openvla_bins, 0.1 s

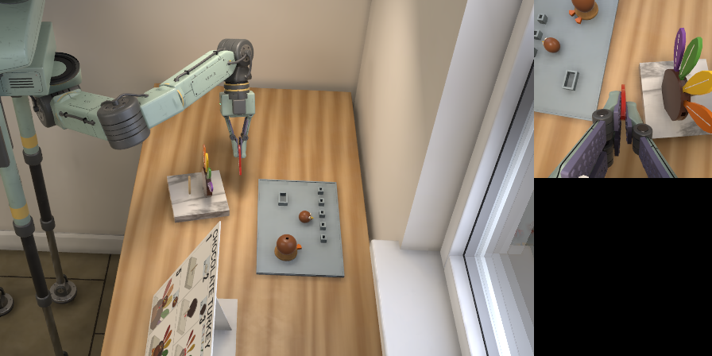R -71 -71 1872, 3 97 25, -99 7 -14, 4. Base. Camera 1377, 5 -72 -69

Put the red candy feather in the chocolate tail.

128 128 128 128 128 128 0 121 128 132
